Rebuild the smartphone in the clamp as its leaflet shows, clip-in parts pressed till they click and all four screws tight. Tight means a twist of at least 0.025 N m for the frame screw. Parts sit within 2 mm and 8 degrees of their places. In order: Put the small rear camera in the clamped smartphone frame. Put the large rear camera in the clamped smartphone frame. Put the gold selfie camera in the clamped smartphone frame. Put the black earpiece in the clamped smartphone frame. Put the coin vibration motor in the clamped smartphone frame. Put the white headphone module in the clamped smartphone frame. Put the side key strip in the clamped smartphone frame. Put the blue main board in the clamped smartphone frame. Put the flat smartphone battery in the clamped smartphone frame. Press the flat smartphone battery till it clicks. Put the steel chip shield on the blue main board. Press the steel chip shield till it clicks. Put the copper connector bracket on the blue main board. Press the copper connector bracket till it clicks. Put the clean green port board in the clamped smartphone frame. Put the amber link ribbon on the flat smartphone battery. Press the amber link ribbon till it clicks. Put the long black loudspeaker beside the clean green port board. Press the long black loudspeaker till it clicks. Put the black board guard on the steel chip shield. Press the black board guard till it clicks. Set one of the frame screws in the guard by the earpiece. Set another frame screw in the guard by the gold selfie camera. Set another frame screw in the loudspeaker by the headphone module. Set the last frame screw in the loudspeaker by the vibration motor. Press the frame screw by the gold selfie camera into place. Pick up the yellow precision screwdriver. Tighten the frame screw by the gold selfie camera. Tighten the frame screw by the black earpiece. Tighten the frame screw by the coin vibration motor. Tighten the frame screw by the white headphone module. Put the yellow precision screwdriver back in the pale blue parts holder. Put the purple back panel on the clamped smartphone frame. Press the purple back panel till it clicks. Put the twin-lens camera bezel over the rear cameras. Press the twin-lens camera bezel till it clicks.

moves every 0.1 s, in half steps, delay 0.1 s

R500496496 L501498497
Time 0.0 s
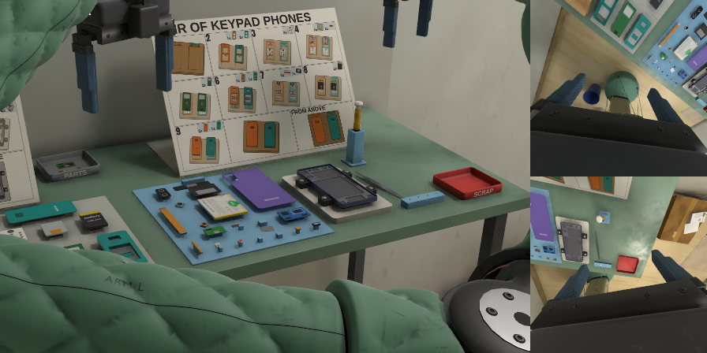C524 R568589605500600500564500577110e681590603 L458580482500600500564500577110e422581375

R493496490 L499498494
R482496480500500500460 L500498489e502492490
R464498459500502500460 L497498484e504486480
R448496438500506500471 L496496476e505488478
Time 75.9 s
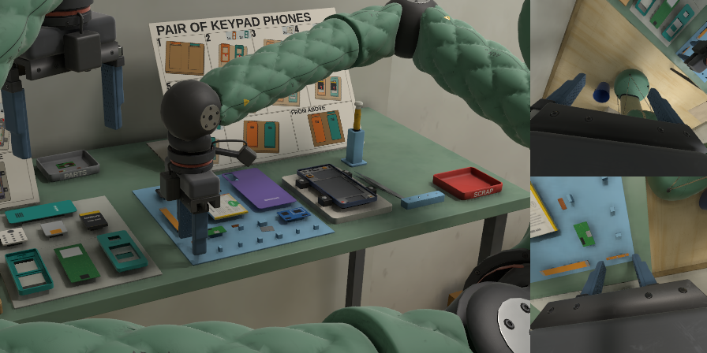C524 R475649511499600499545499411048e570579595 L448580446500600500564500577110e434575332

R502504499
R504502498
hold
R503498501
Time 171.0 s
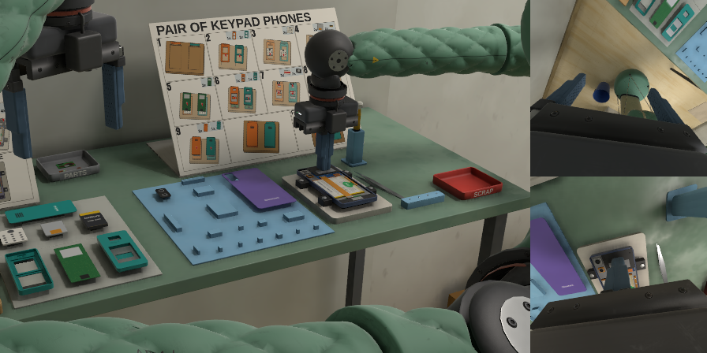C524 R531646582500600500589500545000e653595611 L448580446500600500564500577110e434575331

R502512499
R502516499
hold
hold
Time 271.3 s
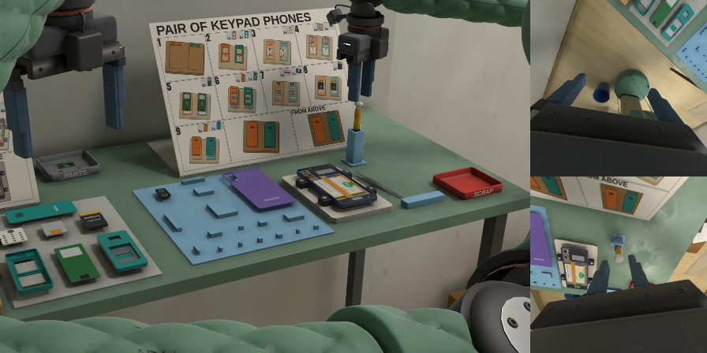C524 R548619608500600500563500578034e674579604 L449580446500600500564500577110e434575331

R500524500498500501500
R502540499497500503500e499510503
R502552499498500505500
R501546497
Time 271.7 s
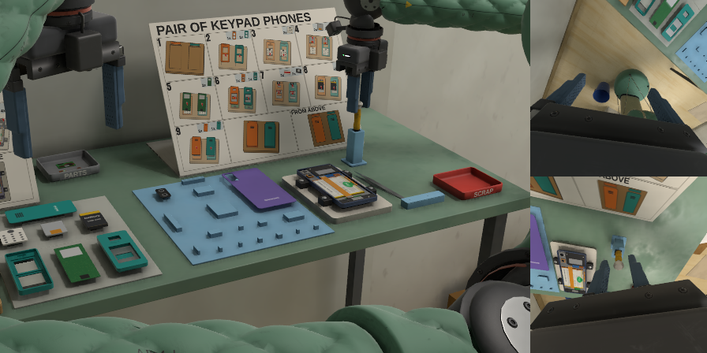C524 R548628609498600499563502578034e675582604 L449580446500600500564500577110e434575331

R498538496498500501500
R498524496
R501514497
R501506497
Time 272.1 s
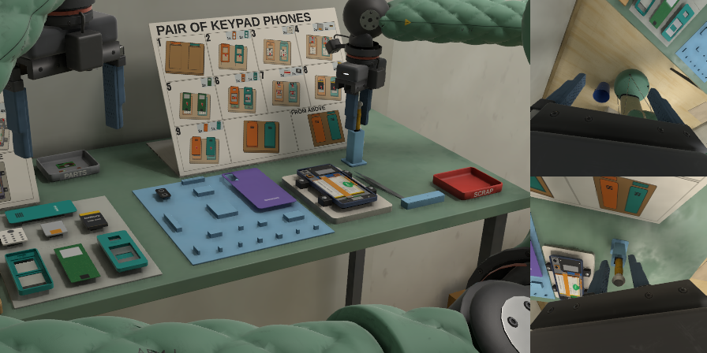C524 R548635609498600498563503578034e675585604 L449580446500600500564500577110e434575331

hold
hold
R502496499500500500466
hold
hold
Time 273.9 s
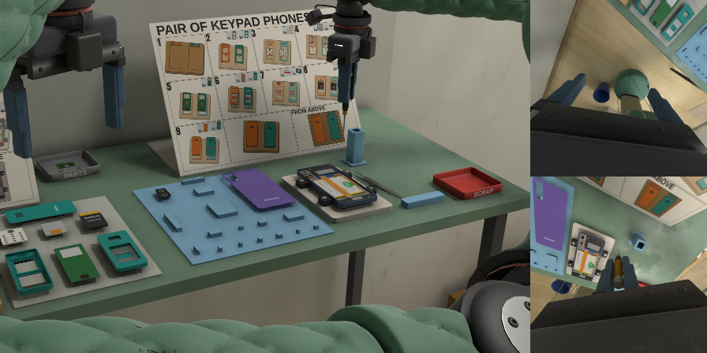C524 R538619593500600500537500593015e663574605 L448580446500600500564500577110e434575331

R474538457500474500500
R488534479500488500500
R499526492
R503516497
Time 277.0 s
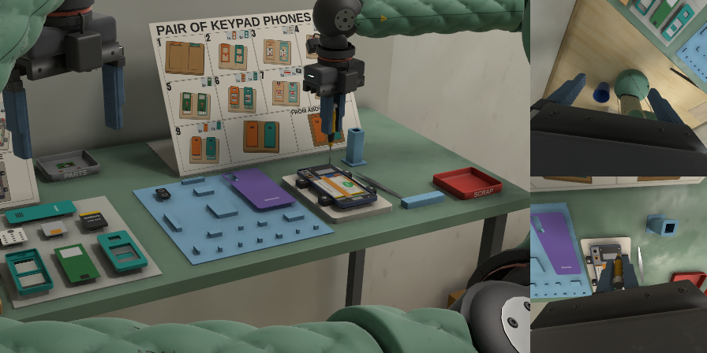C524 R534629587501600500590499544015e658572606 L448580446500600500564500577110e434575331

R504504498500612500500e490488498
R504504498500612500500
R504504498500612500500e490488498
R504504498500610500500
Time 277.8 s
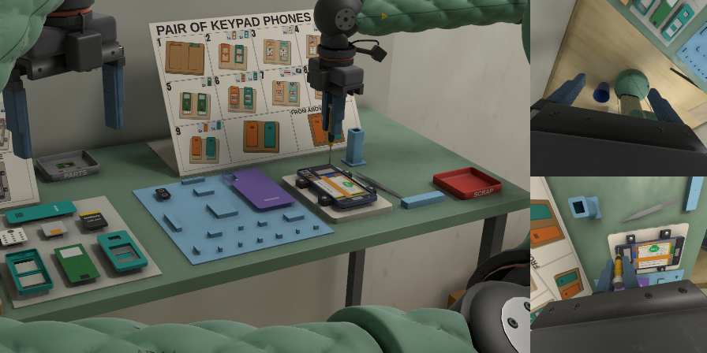C524 R534629587500600499524499403015e659567604 L449580446500600500564500577110e434575331

R502504499500612500500e492486497
R502504499500612500500
R501504497501610502500e492486497
R502504499501608502500
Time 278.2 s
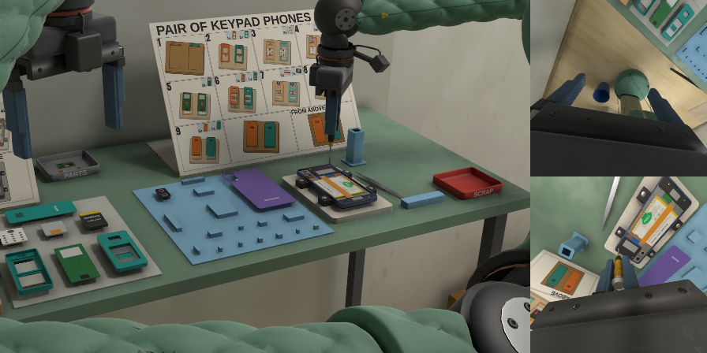C524 R534629587500600499453499412015e659563603 L448580446500600500564500577110e434575331

R502504499500610500500e489480496
R502504499500614500500
R501504497500614500500e489478494
R502504499500612500500
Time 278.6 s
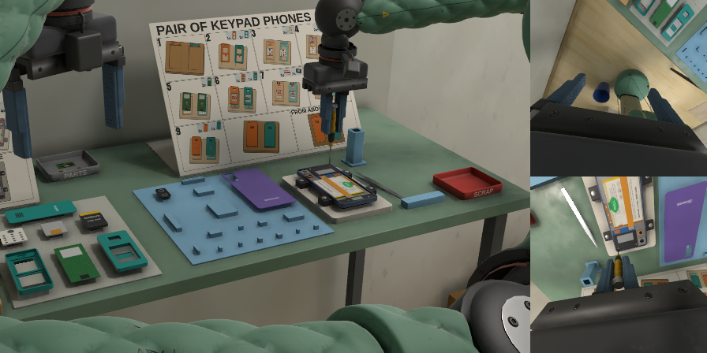C524 R534629587499600500401499486015e659559601 L448580446500600500564500577110e434575331

R502502499500612500500e488476492
R502502499501612502500
R502504499501610502500e485474491
R502502499500610500500
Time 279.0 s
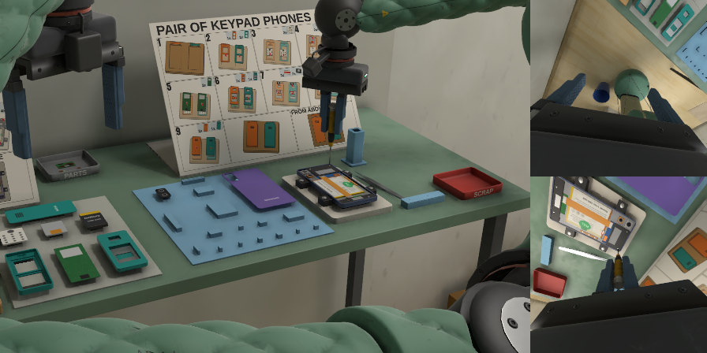C524 R534629587499600501417499556015e659554599 L448580446500600500564500577110e434575331

R502502499500610500500e483472490
R502502499500576500500
R502502499500532500500
hold
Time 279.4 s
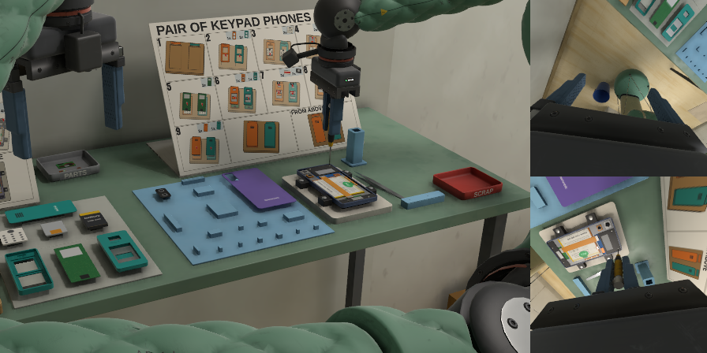C524 R533629587500600501468499595015e657549597 L448580446500600500564500577110e434575331

hold
R504498498
R502494499500496500500e494520511
R502492499500466500500e496538520
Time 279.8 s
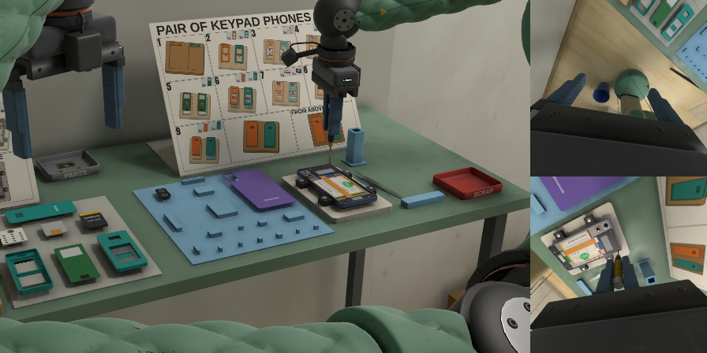C524 R534629587500600501469499595015e658551598 L448580446500600500564500577110e434575331

R502494499500434500500e495534518
R504496498500416500500
R503498497500404500500e492520510
R501498497500396500500
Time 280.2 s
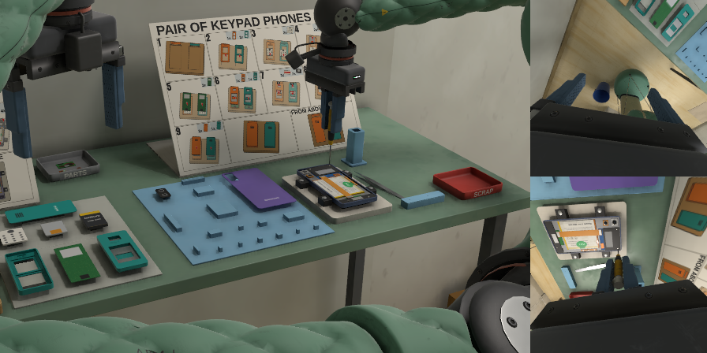C524 R534628587500600501426499567015e659558601 L449580446500600500564500577110e434575331

R502498499500394500500e493520510
R502498499500392500500
R502498499500390500500e493520510
R502498499500392500500
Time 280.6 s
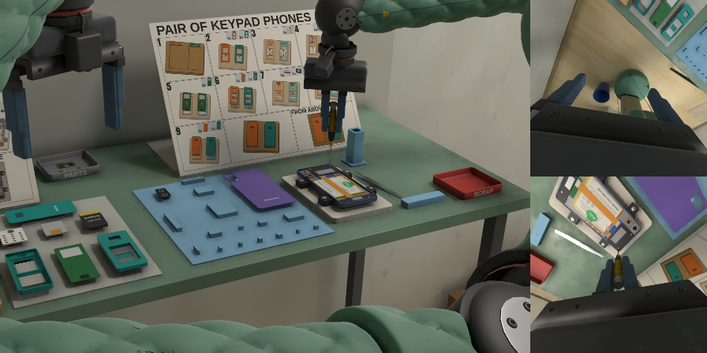C524 R534629587499600500402499481015e659562602 L448580446500600500564500577110e434575331

R502498499498388501500e491516509
R504498498498388501500
R504496498500392500500e490516507
R502498499500390500500
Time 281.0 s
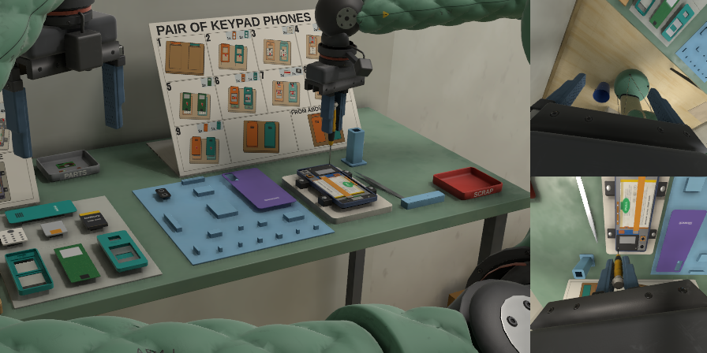C524 R534628587499600499440499420015e660566604 L449580446500600500564500577110e434575331

R501496497500392500500e488514508
R502498499500392500500
R502498499500390500500e485512507
R502498499498392501500
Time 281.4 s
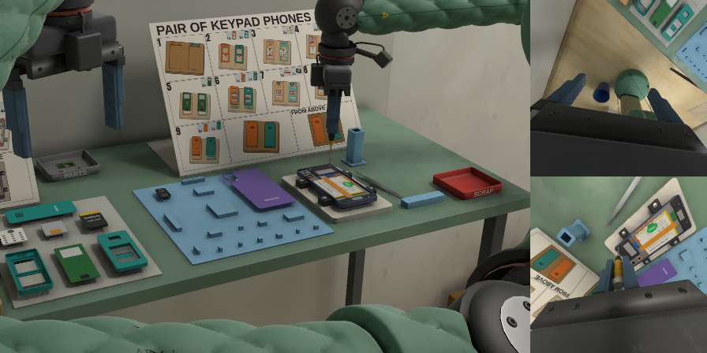C524 R534629587500600499529499404015e659570605 L449580446500600500564500577110e434575331

R502496499498388501500e489510505
R502498499500392500500
R502496499500392500500e487510506
R502498499500388500500
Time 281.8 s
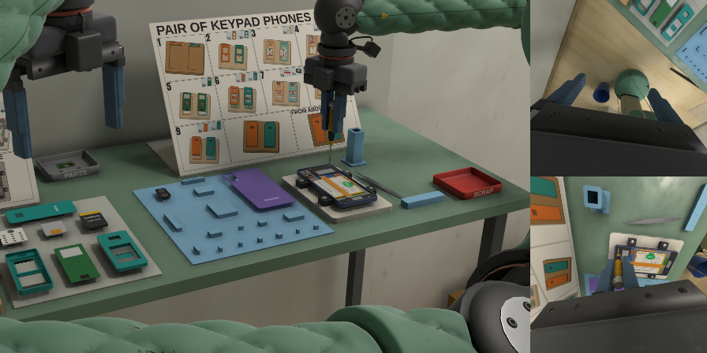C524 R534628587501600499586499448015e659572606 L449580446500600500564500577110e434575331

R502498499500390500500e487512506
R502498499500390500500
R502498499500390500500e489510505
R502498499500390500500
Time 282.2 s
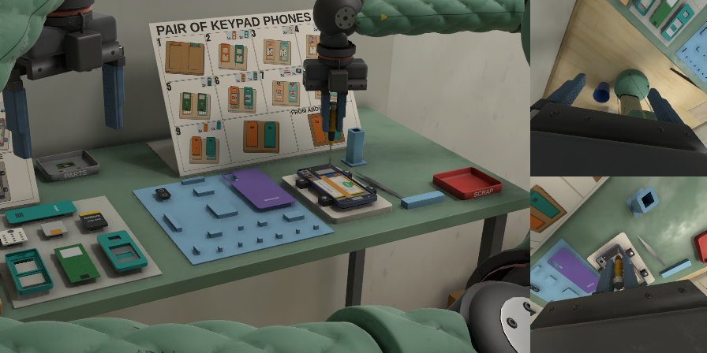C524 R534629588501600500596499529015e658575607 L448580446500600500564500577110e434575331

R501496497500388500500e489508505
R499498498500390500500
R500496500500398500500e486508504
R502498499500436500500
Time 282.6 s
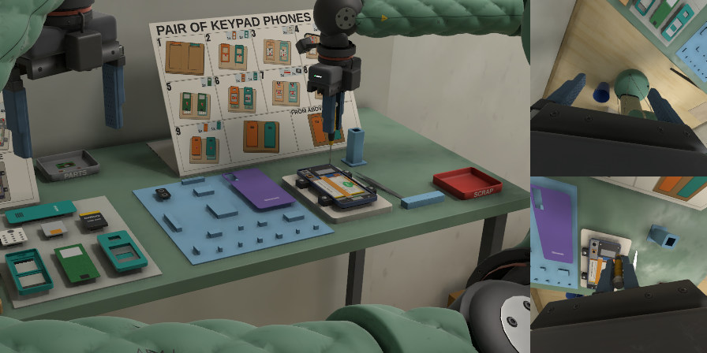C524 R534629587501600501543499590015e658577607 L449580446500600500564500577110e434575331

R502496499500476500500
hold
hold
R501500497
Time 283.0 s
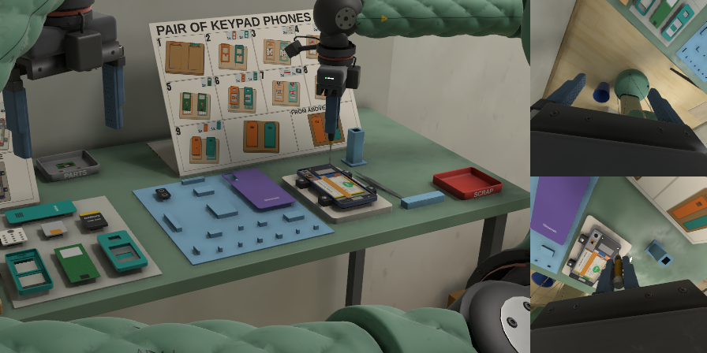C524 R534628588501600501525499597015e658577607 L449580446500600500564500577110e434575331

hold
R502500499
R502500499
hold
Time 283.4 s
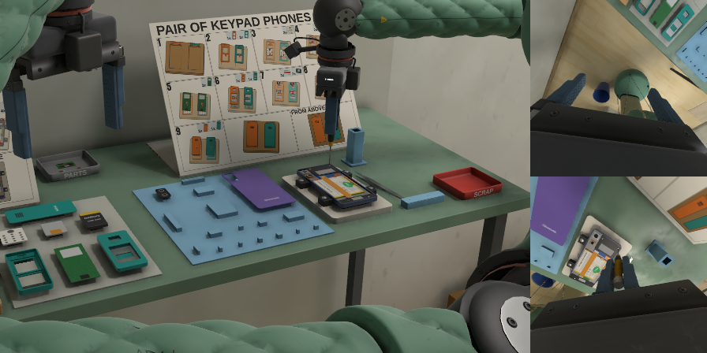C524 R534629588501600501525499597015e658578607 L449580446500600500564500577110e434575331

hold
hold
R502502499
R502504499500508500500
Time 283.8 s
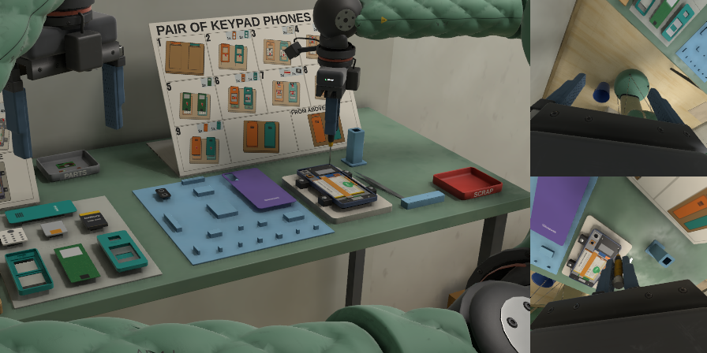C524 R534629588501600501525499597015e658578607 L449580446500600500564500577110e434575331

R504504498500546500500
R504504498500588500500e491492500
R504504498500608500500
R502504499500610500500e488488499
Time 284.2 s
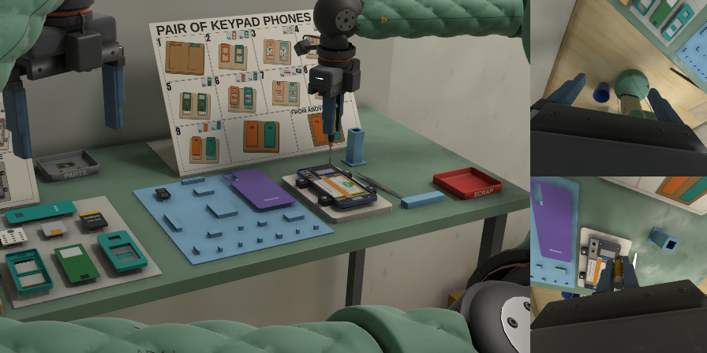C524 R534629587501600501578499562015e658576607 L448580446500600500564500577110e434575331

R502504499500610500500
R504504498500612500500e493490499
R504504498498614501500
R504504498498610501500e495490498
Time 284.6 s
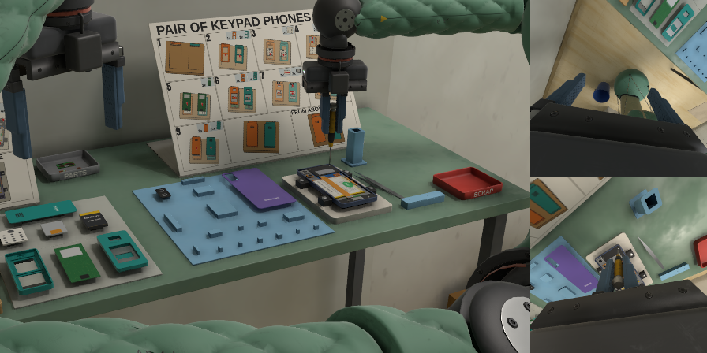C524 R534629587501600499600499493015e659574606 L448580446500600500564500577110e434575331

R504504498500610500500
R504504498500612500500e493490499
R502504499500610500500
R502504499500612500500e490488498
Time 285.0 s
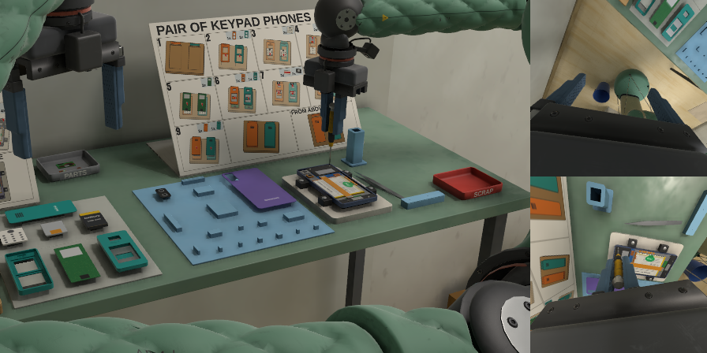C524 R534629587500600499561499421015e659572606 L448580446500600500564500577110e434575331

R502504499500610500500
R504504498500610500500e495490498
R502504499500612500500
R501504497500610500500e490484498
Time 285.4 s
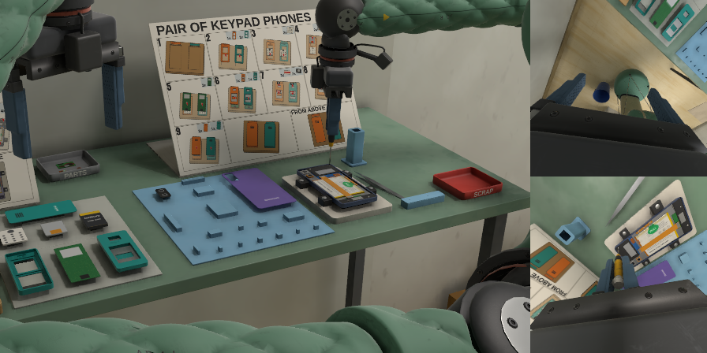C524 R534629587499600499483499401015e660569605 L448580446500600500564500577110e434575331

R501504497500612500500
R501504497500610500500e492484497
R502504499500610500500
R502504499500610500500e489482496
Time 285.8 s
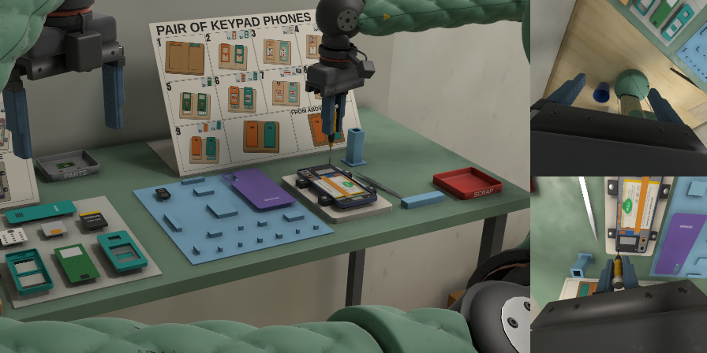C524 R534629587499600500415499447015e660565603 L449580446500600500564500577110e434575331

R502504499501612502500
R502504499501614502500e487480495
R502504499498610501500
R502504499498610501500e487478495
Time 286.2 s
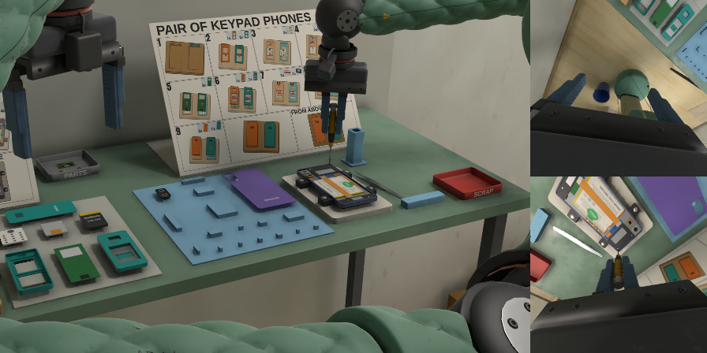C524 R534629587499600501404499528015e659561602 L449580446500600500564500577110e434575331

R502504499500610500500
R502504499500606500500e484478494
R502504499500600500500
R502504499500578500500e483470490
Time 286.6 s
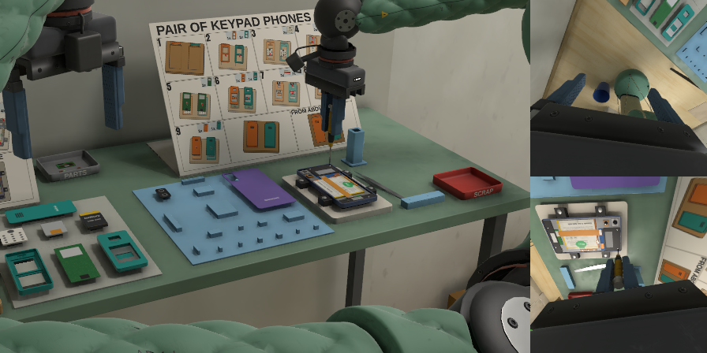C524 R534629587500600501452499588015e658556600 L448580446500600500564500577110e434575331

R502504499500542500500
R504504500501512502500
hold
R503504501
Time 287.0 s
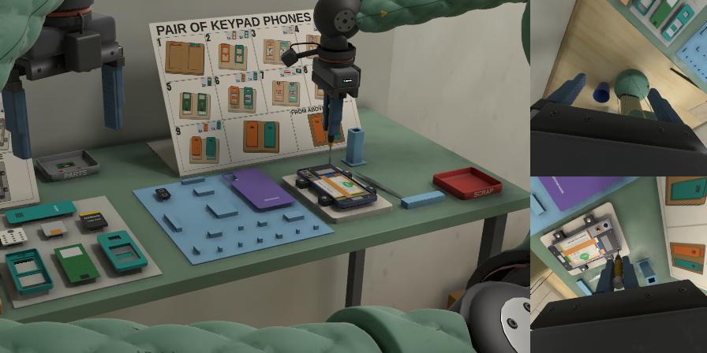C524 R534629587500600501470499595015e658553599 L448580446500600500564500577110e434575331

R502502499
R502496499
R502494499500478500500
R502494499500434500500e493512508
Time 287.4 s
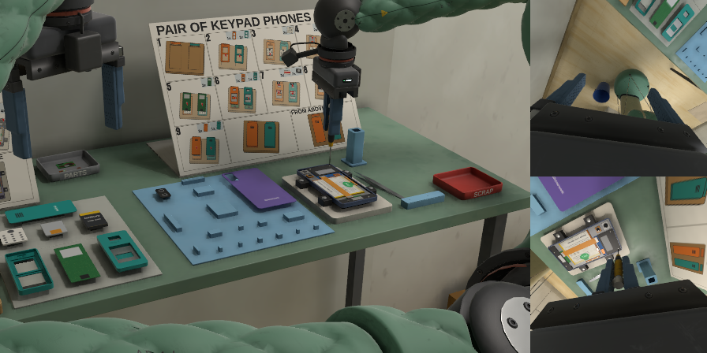C524 R533629587500600501457499590015e658554599 L448580446500600500564500577110e434575331

R502496499500402500500
R503496497500392500500e494522511
R503498497500394500500
R502496499500392500500e493522510
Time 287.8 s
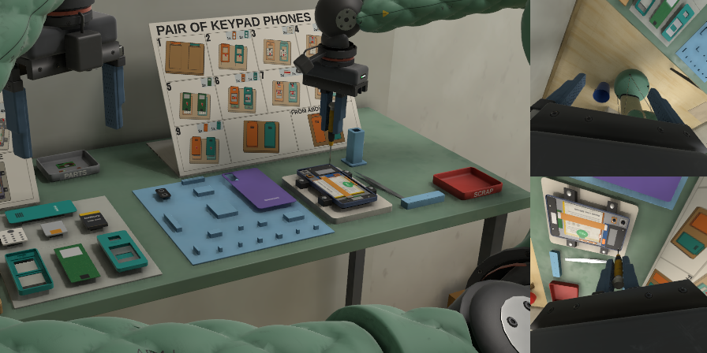C524 R534628587499600501409499540015e659559601 L449580446500600500564500577110e434575331

R502498499500390500500
R501498497500390500500e491518509
R504498498500388500500
R504498498500392500500e491516509
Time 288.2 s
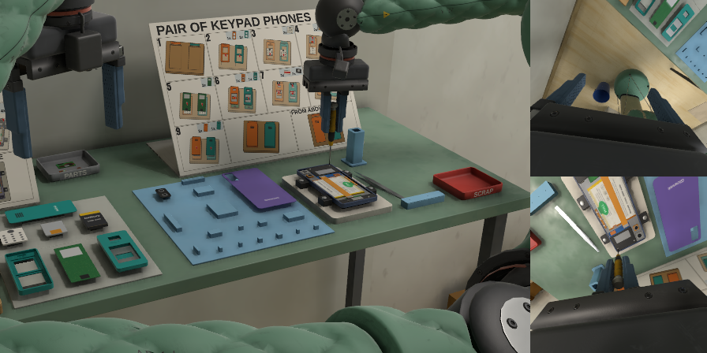C524 R534629587499600500409499458015e660563603 L448580446500600500564500577110e434575331

R502498499500392500500
R502498499500392500500e488516508
R502498499500392500500
R502498499500392500500e488514508
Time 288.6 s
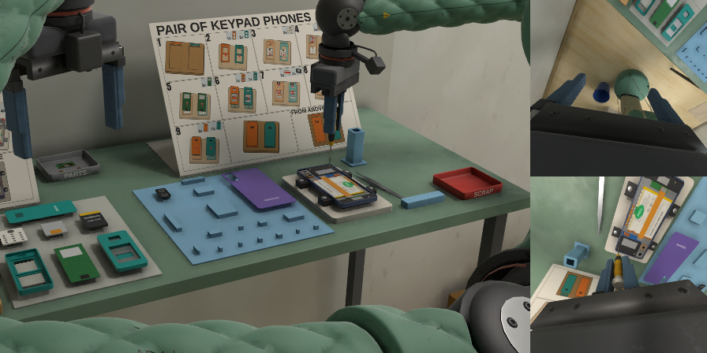C524 R534629587499600499480499402015e660567604 L448580446500600500564500577110e434575331

R502496499500388500500
R504498498500392500500e487512506
R502498499500390500500
R502496499500390500500e485514507
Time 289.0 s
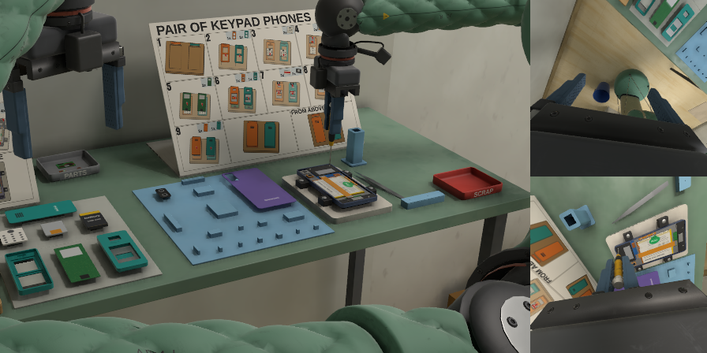C524 R534629587500600499551499414015e659570605 L449580446500600500564500577110e434575331

R502498499500390500500
R503498501500390500500e487512506
R502498499499390498500
R502496499499392498500e485508505
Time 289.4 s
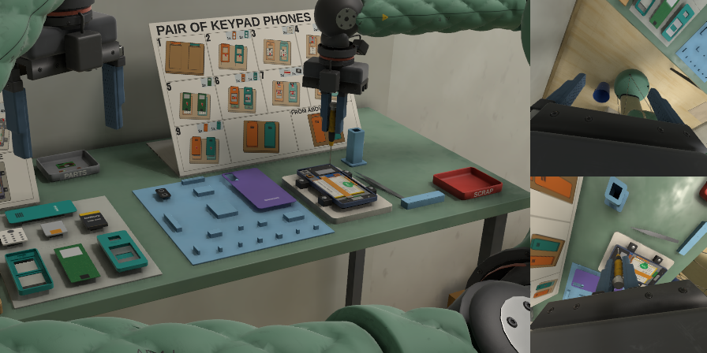C524 R534629587501600499598499480015e659573606 L449580446500600500564500577110e434575331

R502498499500390500500
R502498499500390500500e489510505
R500498500500390500500
R499496498500392500500e485508505
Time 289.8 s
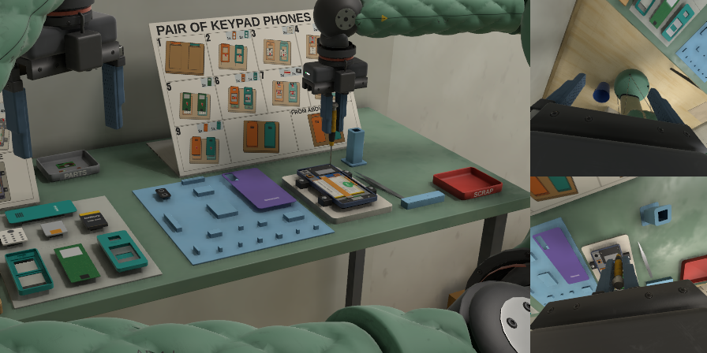C524 R534629588501600500580499560015e658575607 L449580446500600500564500577110e434575331

R501498497500392500500
R501496497500402500500e491508504
R502498499500440500500
hold
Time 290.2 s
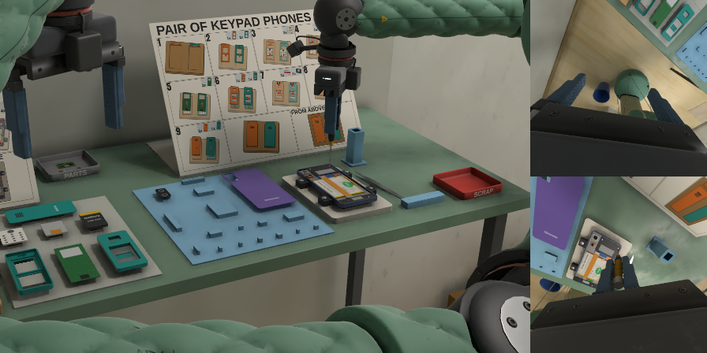C524 R534629587500600501526499597015e658577607 L449580446500600500564500577110e434575331

R502498499500498500500
hold
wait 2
R502500499
hold
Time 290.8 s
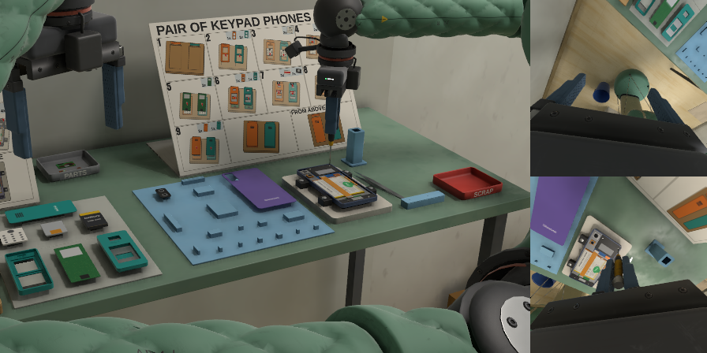C524 R534629588501600501525499597015e658577607 L449580446500600500564500577110e434575331

R501500497
R501500497
R502500499500498500500
R502500499
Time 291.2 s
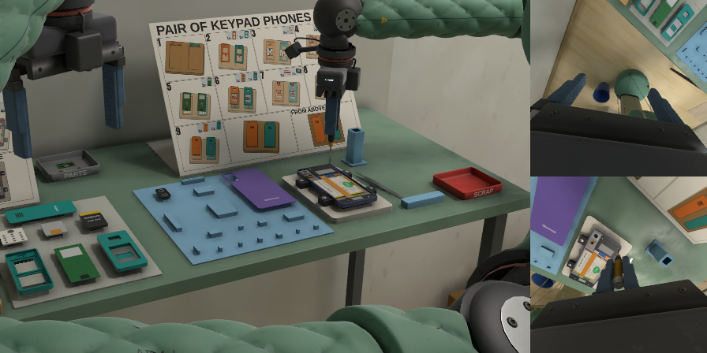C524 R534629588501600501525499597015e658577607 L449580446500600500564500577110e434575331

hold
hold
R502502499
R502504499500512500500
R502506499500552500500
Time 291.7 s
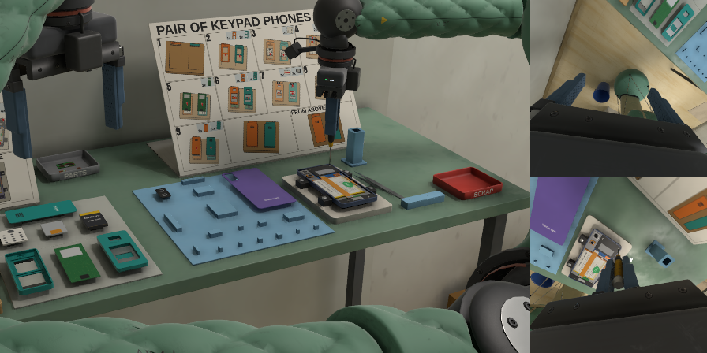C524 R534629588501600501528499596015e658577607 L449580446500600500564500577110e434575331

R504506498500590500500e491492500
R504504498500608500500
R504506498500612500500e493490499
R502506499500612500500
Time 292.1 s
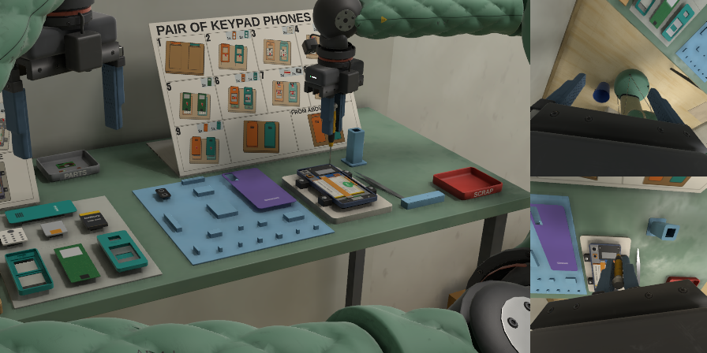C524 R534629587501600501586499552015e658575607 L448580446500600500564500577110e434575331

R503506501500612500500e493490499
R504506500501612502500
R504506498501612502500e497490499
R504504498500610500500
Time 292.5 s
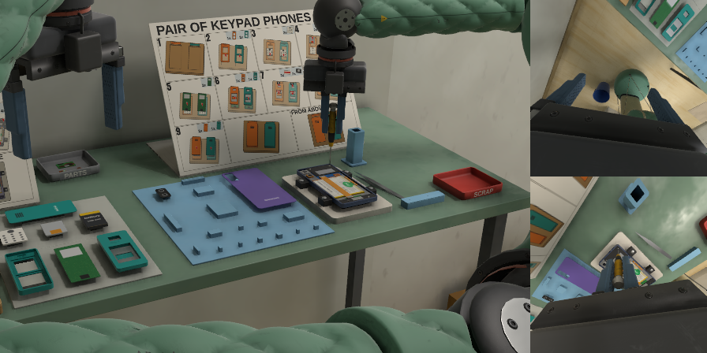C524 R534629587501600500596499471015e659573606 L448580446500600500564500577110e434575331

R502506499498612501500e493490499
R502506499498612501500
R504504498500612500500e492488497
R504504498500612500500
